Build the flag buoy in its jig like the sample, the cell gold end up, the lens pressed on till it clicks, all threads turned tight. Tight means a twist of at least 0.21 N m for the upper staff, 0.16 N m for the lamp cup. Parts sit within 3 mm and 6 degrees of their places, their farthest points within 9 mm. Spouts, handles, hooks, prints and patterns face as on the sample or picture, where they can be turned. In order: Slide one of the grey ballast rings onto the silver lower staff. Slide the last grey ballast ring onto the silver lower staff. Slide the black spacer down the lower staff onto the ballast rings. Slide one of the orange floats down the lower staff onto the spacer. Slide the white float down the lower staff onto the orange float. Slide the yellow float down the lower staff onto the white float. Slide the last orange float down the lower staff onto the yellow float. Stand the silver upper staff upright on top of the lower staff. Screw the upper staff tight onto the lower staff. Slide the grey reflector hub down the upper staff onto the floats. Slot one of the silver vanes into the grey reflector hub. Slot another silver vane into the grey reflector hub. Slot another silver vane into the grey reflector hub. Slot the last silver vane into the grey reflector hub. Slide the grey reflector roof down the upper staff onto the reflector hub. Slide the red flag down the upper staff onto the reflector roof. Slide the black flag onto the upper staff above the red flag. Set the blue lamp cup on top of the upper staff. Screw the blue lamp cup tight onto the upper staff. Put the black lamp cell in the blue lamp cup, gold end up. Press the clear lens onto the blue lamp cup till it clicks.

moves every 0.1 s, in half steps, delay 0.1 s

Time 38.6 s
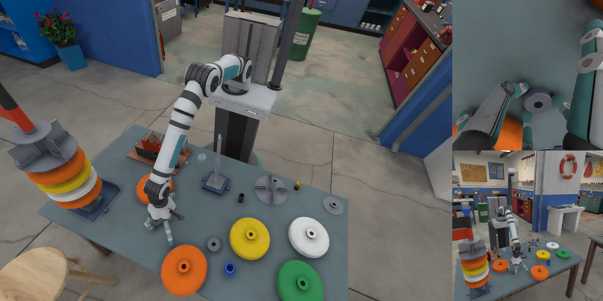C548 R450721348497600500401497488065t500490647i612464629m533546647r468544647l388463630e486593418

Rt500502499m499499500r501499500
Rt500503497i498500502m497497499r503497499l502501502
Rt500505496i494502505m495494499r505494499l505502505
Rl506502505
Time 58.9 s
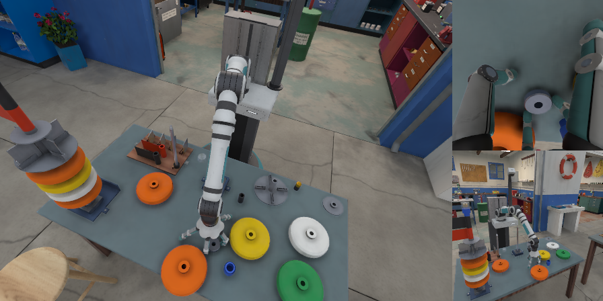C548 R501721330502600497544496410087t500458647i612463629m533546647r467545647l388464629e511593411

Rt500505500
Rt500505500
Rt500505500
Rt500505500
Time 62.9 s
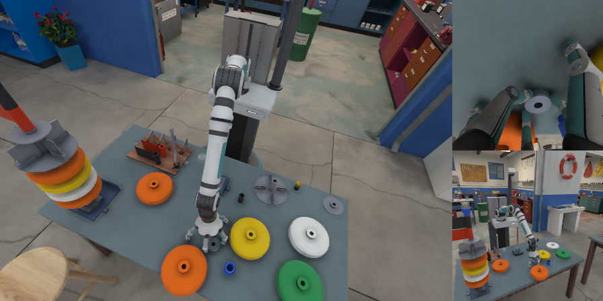C548 R501722330506599487544486411054t500502641i591471644m532540646r468540646l409470644e509590412

R501480502
R501474502m485491496r516489496
R499474503499500498500
R498480501
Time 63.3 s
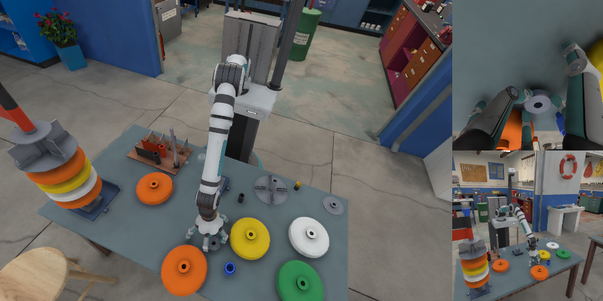C548 R501719330507599487544485411053t500502642i589471645m532540646r468540646l411471645e509588413

Rm484492497
hold
R499494503
Rr517490496
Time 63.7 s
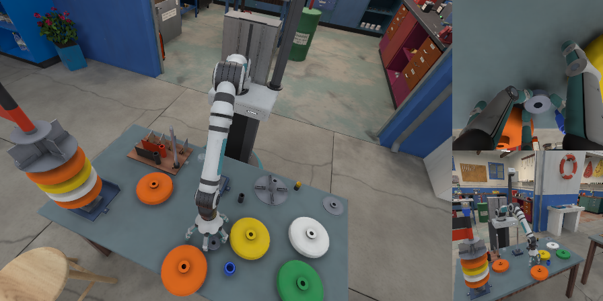C548 R501717330507599487544485411053t500502642i589471645m532540646r468540646l411471645e509587413

hold
R499494503t500507495m483492496r518490496
R499484509497496499500
R496468517497490499500
R491442530498484501500
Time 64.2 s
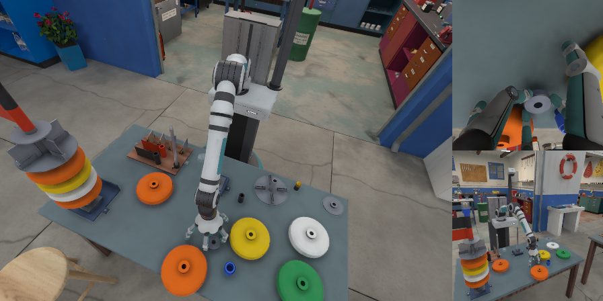C548 R501716331507599487545485412053t500502642i589471645m532540646r468540646l411471645e509585414

R489420541500476500500
R488406550500470500500t500506496m482493496r519491496
R488400555499468498500
R487398553499468498500
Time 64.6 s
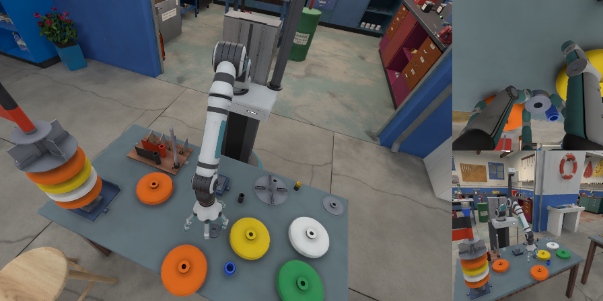C548 R499699340509599488561485422053t500502642i589471645m532540646r468540646l411471645e508567424

R485398554500468500500r520491495
R488398555500468500500m481492495
R488398555502468499500
R485398554502468499500t499505496r521491495
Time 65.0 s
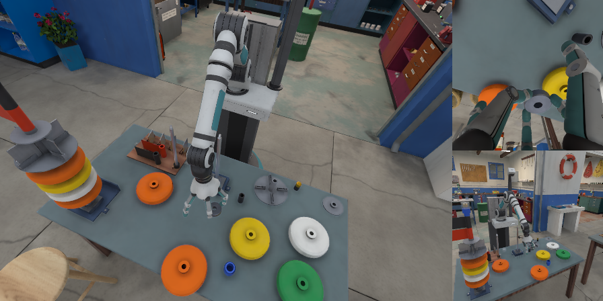C548 R497681350512599489576484436053t500501642i589471645m532540646r468540646l411471645e508555434

R485400554500468500500t499505497
R488400555500468500500t499505497m480493496
R491398556502468499500t499505497
R493398557502468499500r522491495
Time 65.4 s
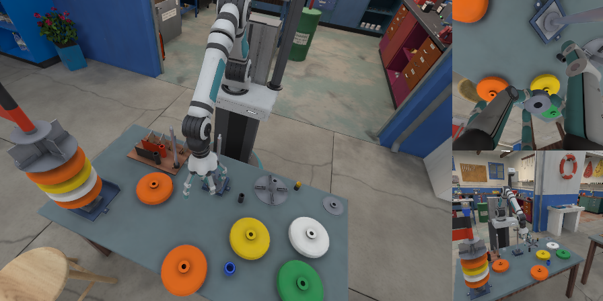C548 R494658363514599493590485458053t500501642i589471645m531540646r468540646l411471645e510541452

R495400556499468498500t499505497
R497402562501468497500t499505497
R502408566502468499500t499505497
R506422573502466499500t499505496m479493495
